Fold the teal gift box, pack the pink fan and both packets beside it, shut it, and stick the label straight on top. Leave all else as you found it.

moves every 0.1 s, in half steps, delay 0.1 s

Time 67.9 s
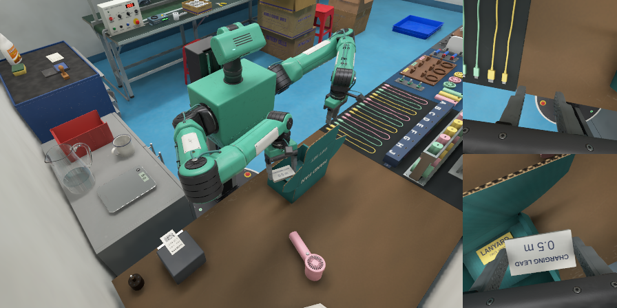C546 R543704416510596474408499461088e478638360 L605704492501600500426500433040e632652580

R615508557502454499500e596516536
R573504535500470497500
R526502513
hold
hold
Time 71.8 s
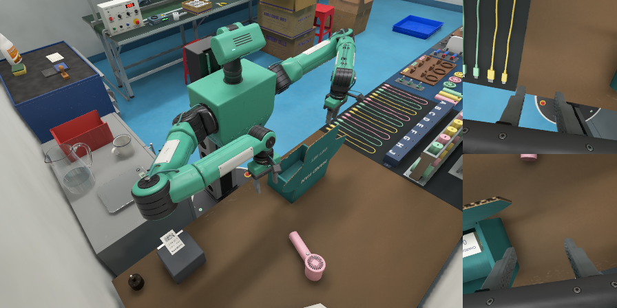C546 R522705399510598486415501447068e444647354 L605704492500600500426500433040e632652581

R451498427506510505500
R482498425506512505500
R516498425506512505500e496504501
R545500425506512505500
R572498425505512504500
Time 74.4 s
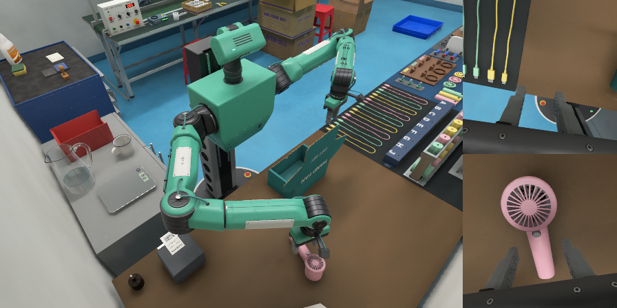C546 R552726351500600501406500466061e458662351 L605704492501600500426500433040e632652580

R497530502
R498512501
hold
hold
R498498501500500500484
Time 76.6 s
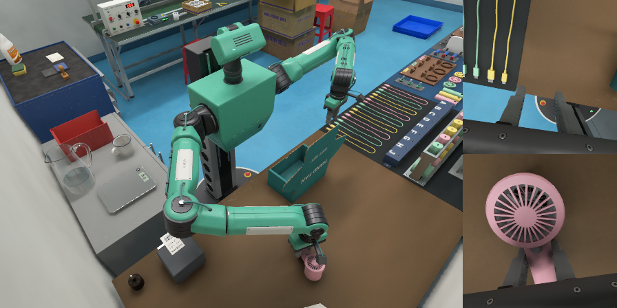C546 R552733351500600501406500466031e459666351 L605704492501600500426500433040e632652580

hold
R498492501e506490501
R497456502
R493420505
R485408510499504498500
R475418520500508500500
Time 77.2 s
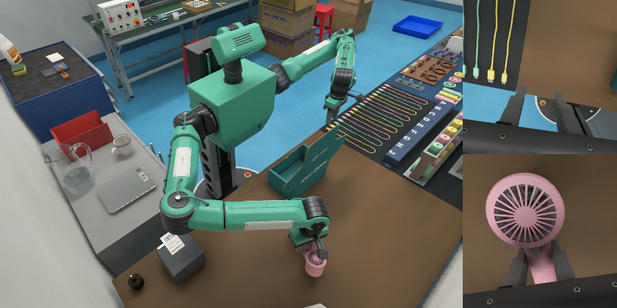C546 R551723352500600500406500467031e457661351 L605704492501600500426500433040e632652580

R460432533500512500500
R446444545500516500500
R430458556500522500500e439478506
R416470565501526502500e430484507
R407478572501528502500e424494509
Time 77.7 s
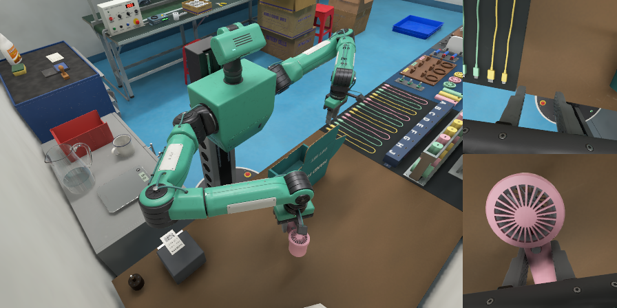C546 R537708362500600500402500481031e446654352 L605704492500600500426500433040e632652581

R403484577502528499500e420494514
R407486580502530499500
R414486579501530502500
R434488580501530502500
R456490580501530502500
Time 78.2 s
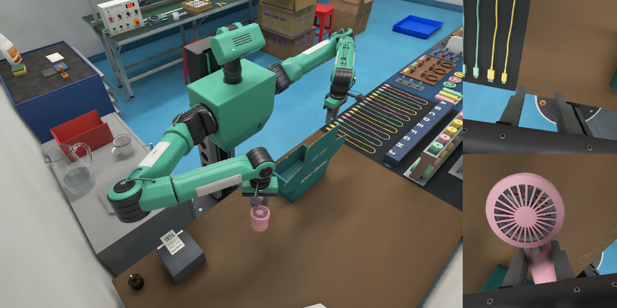C546 R514703382500600499400500508031e426653356 L605704492501600500426500433040e632652580

R483492580501530502500
R507492580503530500500e545468495
R536494580502530499500e578458492
R559496581500530500500e611456491
R578500580500530500500e635456498
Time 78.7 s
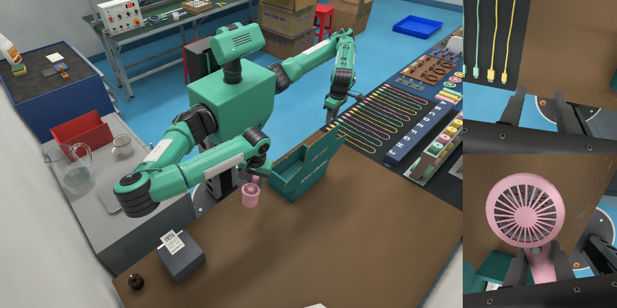C546 R515702403500600500406500535031e432646356 L605704492501600500426500433040e632652580

R590500581502530499500e645456509
R595500580500530497500e646462520
R598498581500530497500e644466532
R596498579500530497500e636470542
R596498579500530497500e629474549
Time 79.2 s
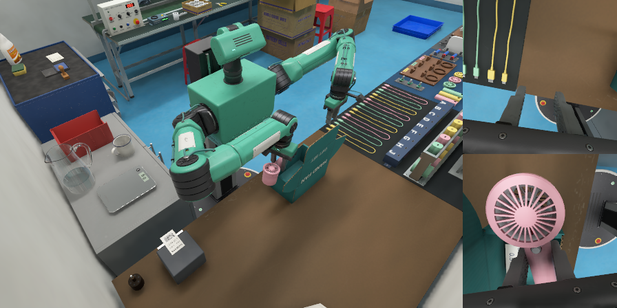C546 R540702424499600500420500560031e470635359 L605704492501600500426500433040e632652580

R596500579500530497500e625480557
R590500574500528497500e609484558
R556500546500518497500
R519498516
hold
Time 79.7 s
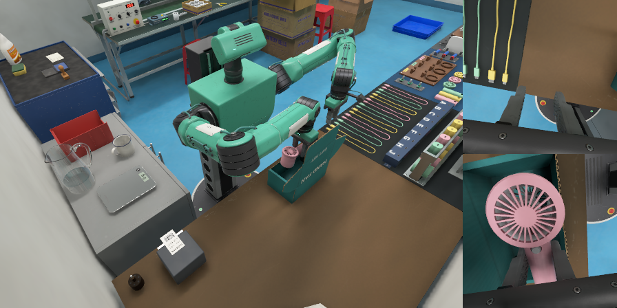C546 R560702441500600500435500576031e498629372 L605704492500600500426500433040e632652580

hold
hold
hold
R500498503
R498498501
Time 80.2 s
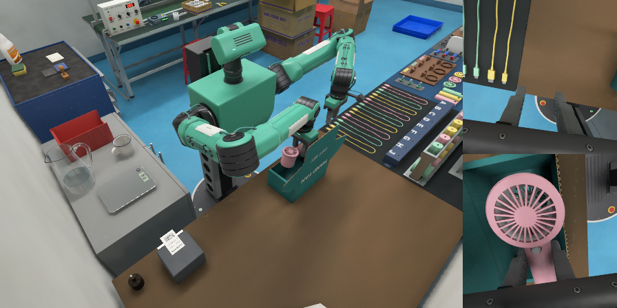C546 R560702441501600500435500576031e498630372 L605704492500600500426500433040e632652580

hold
hold
R497530500
R496562498
R497576495
R497574495500500500500
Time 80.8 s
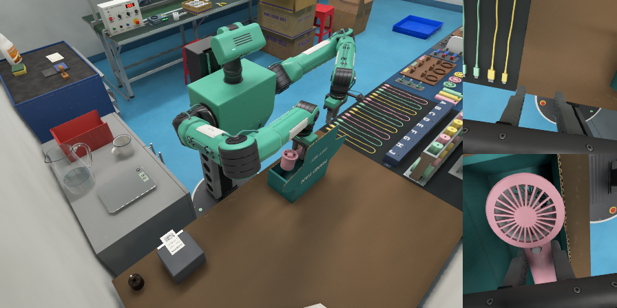C546 R560709441500600500435500576031e500633372 L605704492501600500426500433040e632652580

R495572496
R493568497
R496552498e516526501
R497536500e511516502
R497524500e508512501
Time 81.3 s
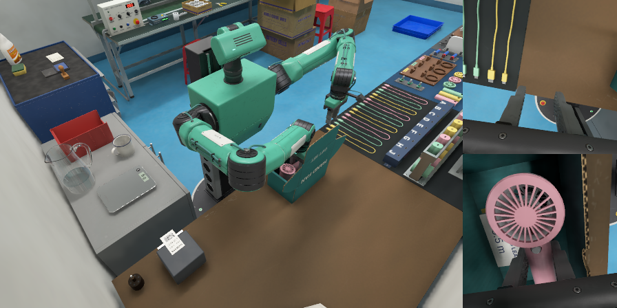C546 R560727440500600500435500576031e504642370 L605704492501600500426500433040e632652580

R496518501500500500512
R497508500
hold
hold
hold
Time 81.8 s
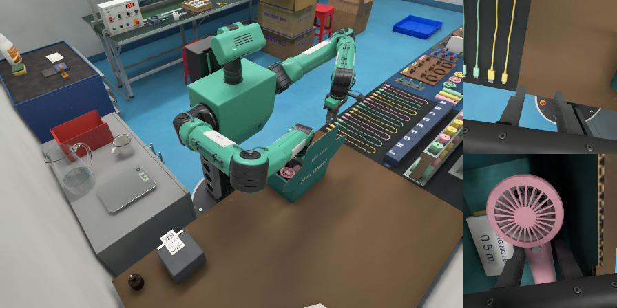C546 R560732440500600500435500576043e506644370 L605704492501600500426500433040e632652580

hold
hold
R497498500
R494498499
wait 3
R497452500
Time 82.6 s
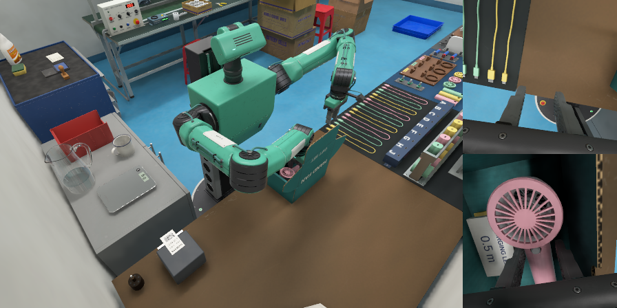C546 R559732440500600500435500576043e505644370 L605704492501600500426500433040e632652580

R497406500
R494390499 L496496498497504500500
R491396497503500498500 L494492495496508501500
R486408490505500494500 L493488486491520501500
R477422482508500490500e435474480 L489482474486530500503
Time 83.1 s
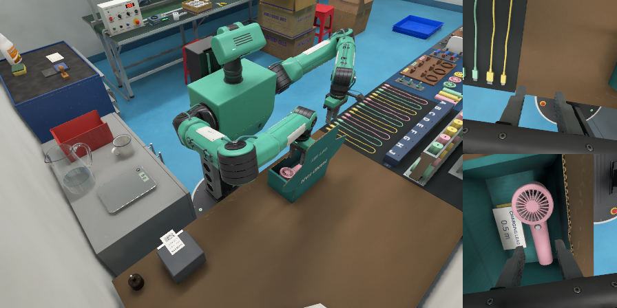C546 R558708439502600501435500576043e498635370 L604703491500600497423498436040e632652581

R467438474512500486500e414490465 L485474461478544500500
R461448469516500481500 L484468455474556501500
R458458464518500480500 L480464450470562502500
R457462462520500479500 L478462447468566503503
R457462462520498479500 L478462447468568503500e502496496
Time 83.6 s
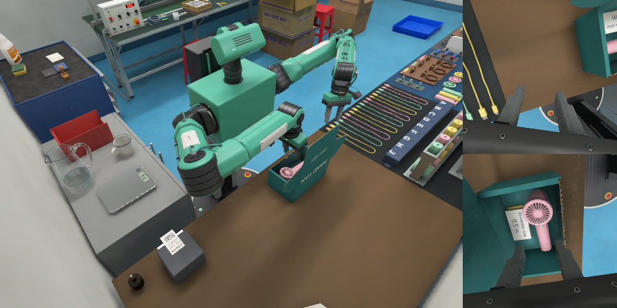C546 R550694431517597514435500576043e475634361 L601696480492597476403488480046e632652581

R454460462520498479500 L479462449467568501500
R454460462518500477500 L477460450467566501500
R455460460518500477500 L476460451467566501505
R460462460520500479500 L479462449468564503500
R467464460520500479500e397546506 L486466449469560504507e515484465
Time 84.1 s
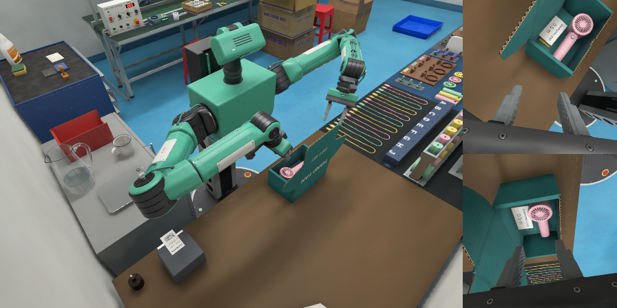C546 R538683420536588531435501576043e443646354 L595686466470587460411490544051e633652578

R479470459520500479500e414542509 L502472443470550506500
R493476459520500479500 L520478437470538509513
R514482456518500477500 L541488430473526514500
R530488455518500477500 L558494426477516516513
R540496455520500479500 L567500422478506518500e520508445
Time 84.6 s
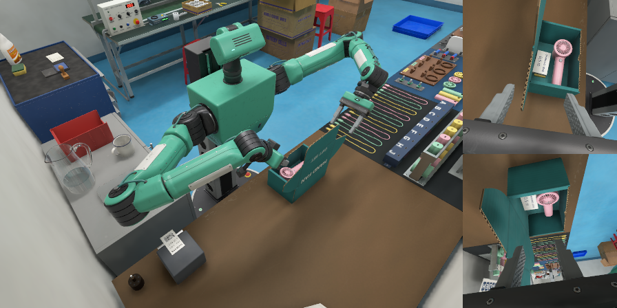C546 R537677408553572545435500576043e422657356 L600680449447572455434499575081e637650567

R546502461518498480496 L570506422481500518506e518510446
R551514482513500484500 L553520436486500515500e517518451
R555528506509500489491 L528534453490500510500e514522461
R557540533 L505548472493498505500e510522476
R556546546500500497485 L491554487e506516484
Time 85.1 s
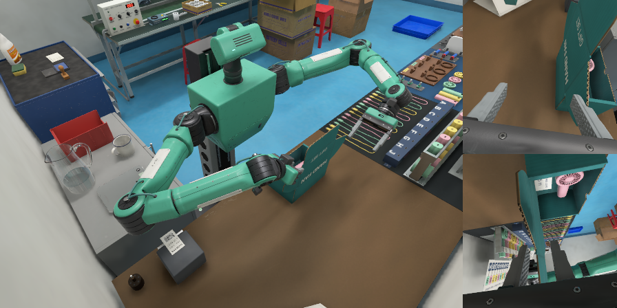C546 R551681403561558554434499575030e426665354 L614686432438558448436500576090e642654554

R534532535 L487536499
R509510513499502498485 L490512507500500500500
R497498502 L490500510
R496498501500500500500 L491498508
L495498506
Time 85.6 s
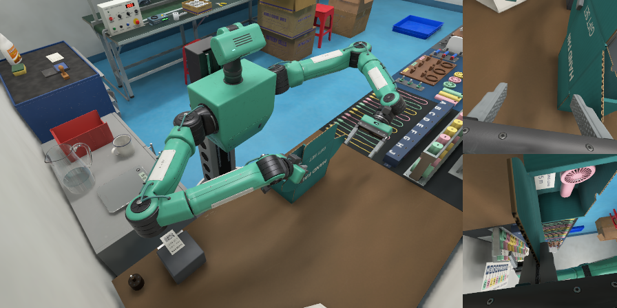C546 R557687409562557553435500576003e434666352 L611692432438557447435500576090e643657554

L498498504
hold
hold
L474498525500498500500
L450498547500496500500
L431496548e488498545
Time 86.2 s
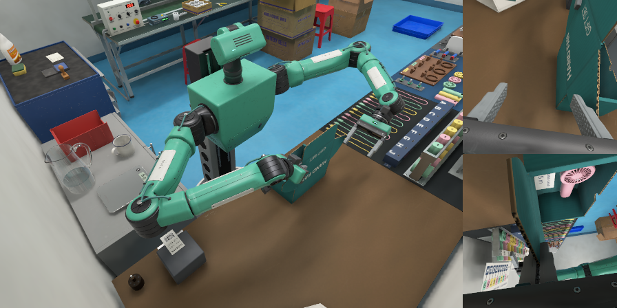C546 R557687408562557554435500576002e434666352 L610692434438558447435500576090e642657556

L423498529
L420498500
L424500475501500502495
L430498456500506500500
L441498451500512500472e514478419
